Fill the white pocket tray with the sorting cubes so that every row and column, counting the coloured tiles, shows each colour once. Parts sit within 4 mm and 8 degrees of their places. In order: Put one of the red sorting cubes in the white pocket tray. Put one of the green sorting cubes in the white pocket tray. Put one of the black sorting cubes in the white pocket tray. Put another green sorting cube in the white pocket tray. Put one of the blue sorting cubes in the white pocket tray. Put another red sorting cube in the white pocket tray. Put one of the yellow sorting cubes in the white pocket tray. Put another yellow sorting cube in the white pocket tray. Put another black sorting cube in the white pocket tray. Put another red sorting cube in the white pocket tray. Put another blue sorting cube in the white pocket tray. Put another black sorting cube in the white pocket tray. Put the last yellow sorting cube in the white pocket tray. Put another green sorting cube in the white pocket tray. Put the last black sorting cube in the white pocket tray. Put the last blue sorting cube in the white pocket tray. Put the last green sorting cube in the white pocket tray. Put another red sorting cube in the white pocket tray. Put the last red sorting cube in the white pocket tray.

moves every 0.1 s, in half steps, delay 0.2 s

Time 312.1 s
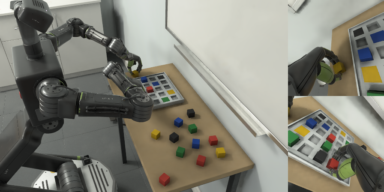C538 R483719531500600500595500530032t515523624i524569626m506569625r490542556l478541551e493671453 L482721594499600499424499435029t515476624i524432625m506432625r490460566l479461559e400661621

R546466450500502500500l501499505 L499496497r500500497
R562480432500506500500t500501500r500499503l501499504e502478416 L499488497m500510497r500500497l501500498e502488501
R570490425500506500500r500500502l501499504e495482405 L498478495i499511497l500500498
R572496424500506500500r500500502e488488407 L497470490500504500500r500500497l500500498
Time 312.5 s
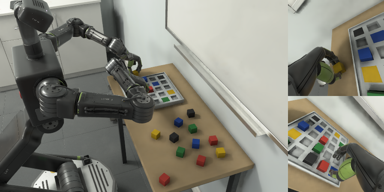C538 R491711523500600501596500529038t515520624i524573626m506573626r490540562l478539557e495667441 L482721594499600499424499435025t515474624i524434625m506434625r490460562l479461556e400660621

R574498424500506500500r500500502l500500501e483490409 L496466483500508500500r500500497l500500498
R575498423500506500500r500500502 L495464474500510500500
R573498422500506500500 L493466469500510500500i498510497r500499498l500499498
R572498424498506499500 L494470463500510500500
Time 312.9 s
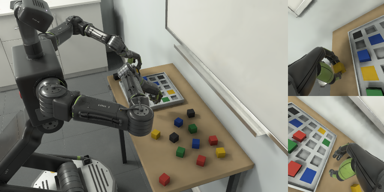C538 R507711507500600500597500525037t515521624i524573626m506573626r490540565l479539559e491664421 L481715592500600499421499438025t515474624i524434625m507434625r490460559l479460554e400657621

R574498424499506497500 L492476460500510500500
R574498424501506498500 L491482458500510500500r499499499l500499499
R572498424500506500500e475486451 L490486457500510500500
R572498424500506500500 L490488455500512500500
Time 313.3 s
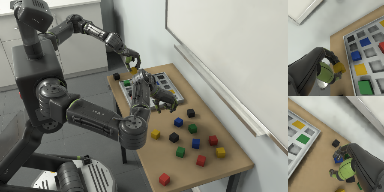C538 R524711491500600500598500520037t515521624i524573626m506573626r490540566l478539559e485663407 L480709584499600499417499444025t515474624i523434625m506434625r491459558l479460552e402656620

R572496424500506500500 L490492455500512500500r500499499l500499499
R572496424500506500500 L491496458500510500500
R571498425499506497500 L490500455500510500500
R573498426499506497500 L490502455500512500500e522496489
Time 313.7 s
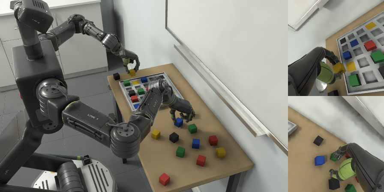C538 R540711474499600500599501516037t515521624i524573626m506573626r490540566l478539559e481661400 L479707574500600500413499451025t515474624i523434625m506434625r490458556l478458551e405656619

R574496424500506500500 L490502455500512500500e521494491
R571498425500506500500 L491504458500510500500
R569500427499506497500 L490508457500510500500
R564504433499506497500 L490508461498512499500
